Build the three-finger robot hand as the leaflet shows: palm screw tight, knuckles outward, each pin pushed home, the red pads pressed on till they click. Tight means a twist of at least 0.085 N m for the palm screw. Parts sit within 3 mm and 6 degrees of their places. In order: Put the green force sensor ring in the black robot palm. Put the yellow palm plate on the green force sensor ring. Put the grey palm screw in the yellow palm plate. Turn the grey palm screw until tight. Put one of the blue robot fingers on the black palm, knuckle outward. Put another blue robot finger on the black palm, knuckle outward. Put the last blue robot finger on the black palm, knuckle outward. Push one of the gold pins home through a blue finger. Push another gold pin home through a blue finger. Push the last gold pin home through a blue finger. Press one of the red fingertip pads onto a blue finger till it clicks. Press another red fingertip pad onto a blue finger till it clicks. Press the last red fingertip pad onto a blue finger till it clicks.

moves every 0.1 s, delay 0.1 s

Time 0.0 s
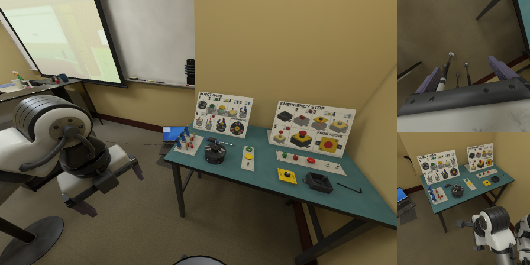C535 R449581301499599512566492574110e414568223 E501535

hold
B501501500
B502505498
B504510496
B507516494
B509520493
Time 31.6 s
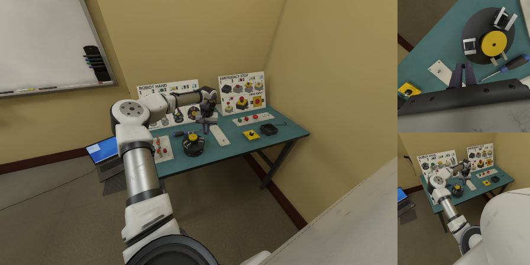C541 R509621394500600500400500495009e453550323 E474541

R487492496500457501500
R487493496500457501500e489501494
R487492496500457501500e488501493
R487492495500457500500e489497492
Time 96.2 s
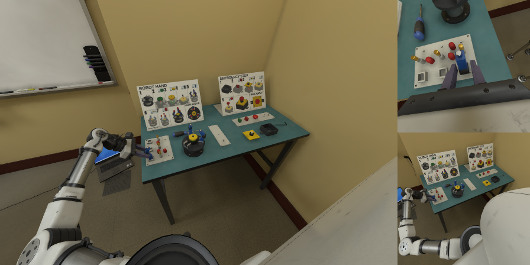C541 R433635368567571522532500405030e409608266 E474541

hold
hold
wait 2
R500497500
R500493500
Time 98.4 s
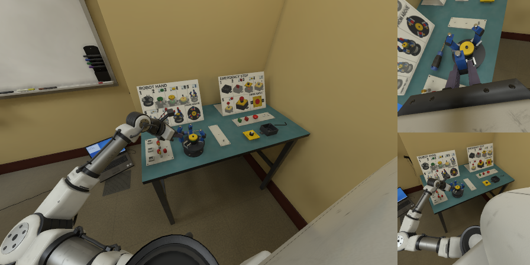C541 R478609377550570551571501429019e407595271 E474541

R508498502e500494504
R514497501501501500500e495461501
R517497500500501500500
R509499500500498500500e499411494
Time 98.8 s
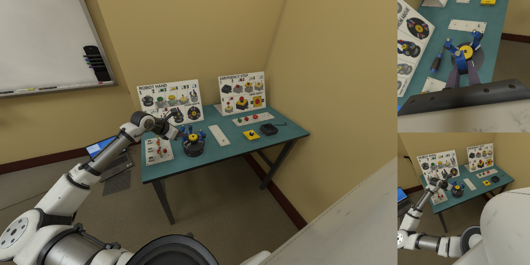C541 R482608378550570551571501429019e406584273 E474541

R500503502500495499500e508388491
R497507503500493500500e516397495
R501510502500494500500e519436503
R503510502e512470505
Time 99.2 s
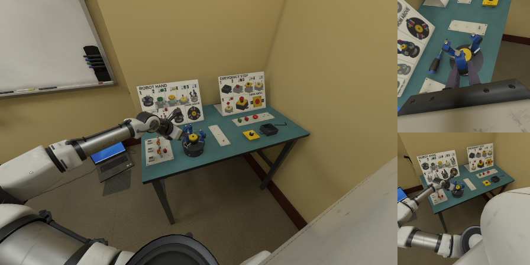C541 R484610379547570554575501434019e411549272 E474541

R500507501e505490503
R500503499
hold
R500500500
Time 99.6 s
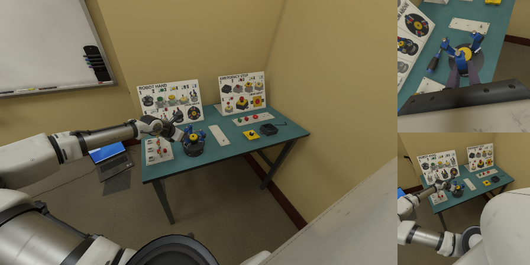C541 R485612379546570554576501435019e412546272 E474541

hold
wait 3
R499501499
R498503499500501500500
R498504499
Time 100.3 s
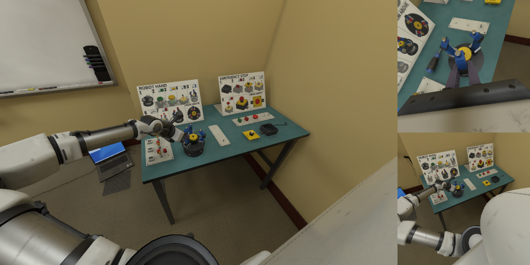C541 R484613379546570554575501434019e412547272 E474541

R499505499
R500506499
R500506499
R500506500
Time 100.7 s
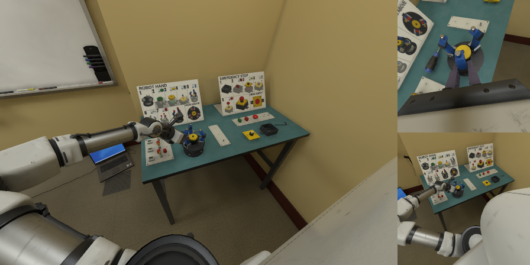C541 R484615378547570554575501434019e411548272 E474541

R500506500
R500506500
R500506500
R500506500
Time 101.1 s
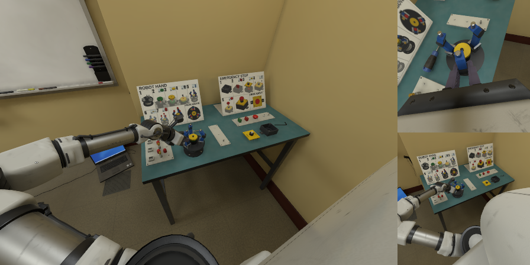C541 R484617378547570554575501434019e411549273 E474541

R500506500
R500506500
R499507500
R499505500
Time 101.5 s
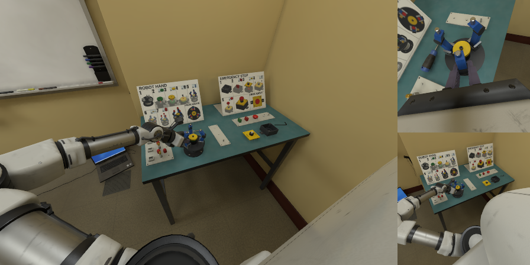C541 R484620378547570554575501434019e411550274 E474541

R499504500
hold
R500500500500500500500
hold
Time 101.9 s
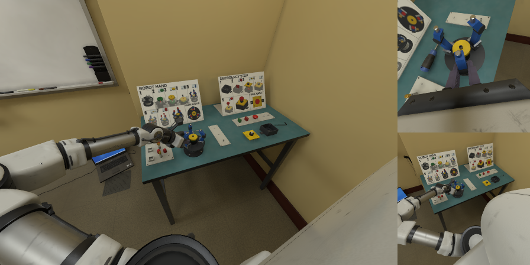C541 R484620378547569554575501434019e411551274 E474541

hold
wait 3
R499501500499500500515
R499501500499500501511
hold
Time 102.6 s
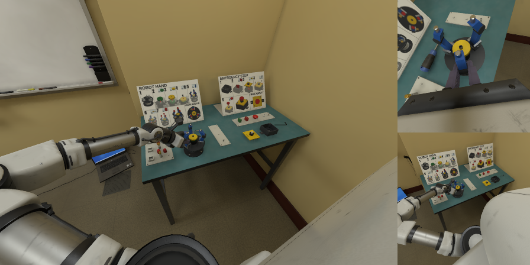C541 R484620378547570554575500434019e411551274 E474541

hold
hold
R499497498
R496493495
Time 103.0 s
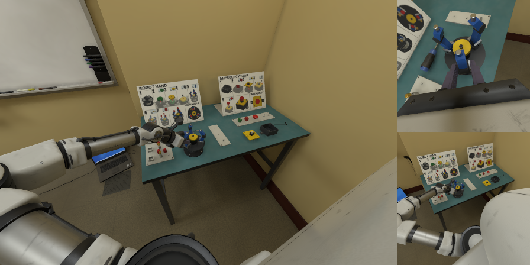C541 R484621378546570554575501434030e411550274 E474541

R492485491
R488477488502502501500
R486475490506507506500
R486478493510512513500
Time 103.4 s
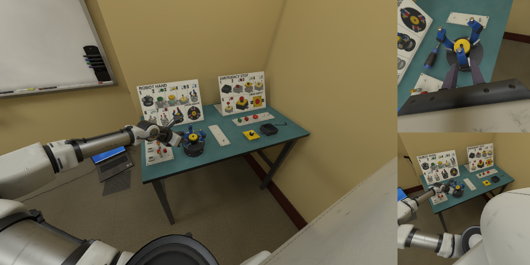C541 R479612374546570554572506431030e409550265 E474541

R486487500516520521500e498501490
R486495506521527528500e498504496
R486502510523531533500
R486504511524533535500
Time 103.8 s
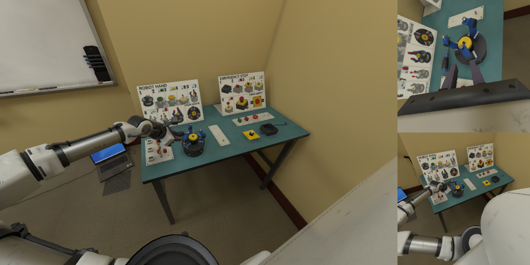C541 R474609376539571559534548419030e408552262 E474541

R487505510523534537500e499505502
R486505510522533538500e501498502
R486505510520533539500e502496504
R486505511518533540500e503493505
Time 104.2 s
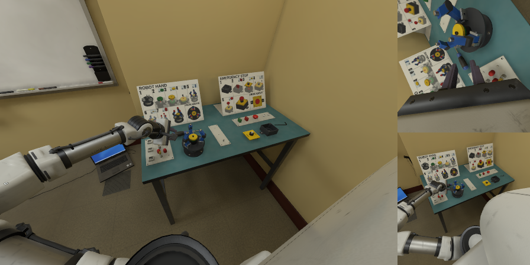C541 R469611379532570564473571436030e407553264 E474541

R486505511517533541500e502497506
R486505511516533541500e500503505
R486505510514533541500e501501506
R486505510512533542500e501501506
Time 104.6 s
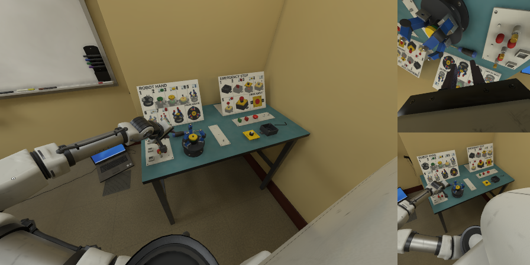C541 R462613384521570569410541486030e408553266 E474541

R486505510511533543500e503497508
R486506510509533543500e502500508
R485505510508533544500e503498508
R485505509506532544500e502499507
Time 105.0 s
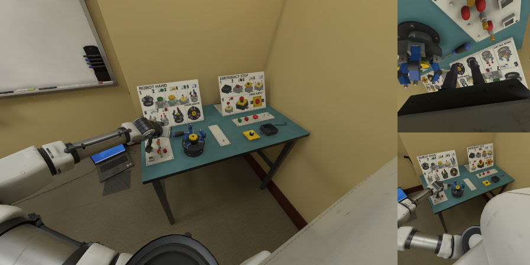C541 R457615388511570571405487528030e409552269 E474541

R486504509504532544500e502500508
R487505510503532544500e502503510
R486505510501533545500e503500510
R486505510499533545500e505496511
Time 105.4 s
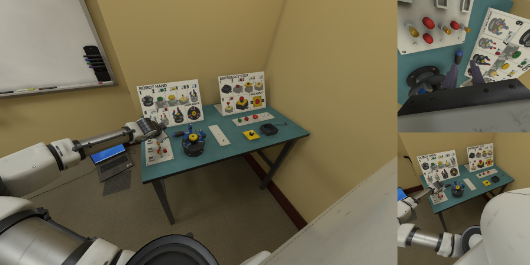C541 R451617392500569573453436561030e410552273 E474541

R486505509497532544500e505496511
R486505509496532544500e503503511
R486505509494532544500e502504510
R485505509492532544500e504502512
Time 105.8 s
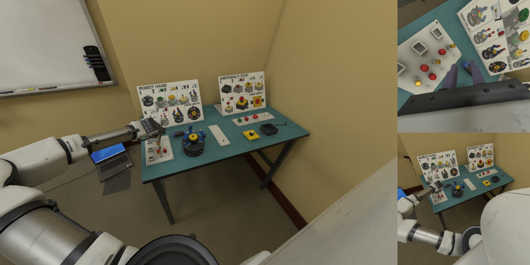C541 R444620397488569572539437567030e412552278 E474541

R486505509491532543500e504503512
R486506509490531542500e505501512
R489510509491526535500e504504512
R490513508492519527500e505503513
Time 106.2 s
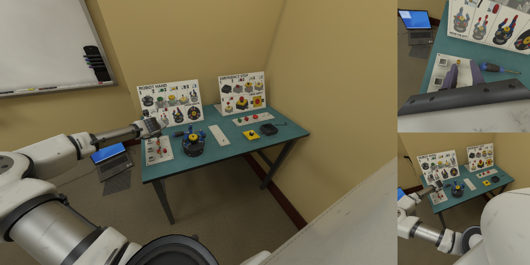C541 R439622400479568570586479547030e414553283 E474541

R494517507495512517500
R496519506498506508500
R498517504499502502500
R498512503
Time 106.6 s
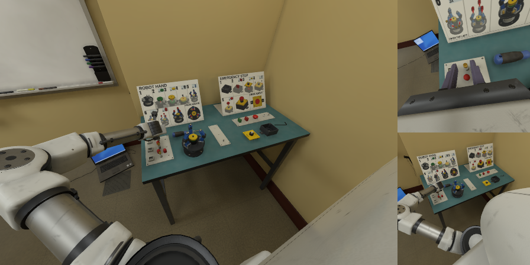C541 R437629403475567570594500533030e414556287 E474541

R499506502
hold
hold
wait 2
R500503502500500500494
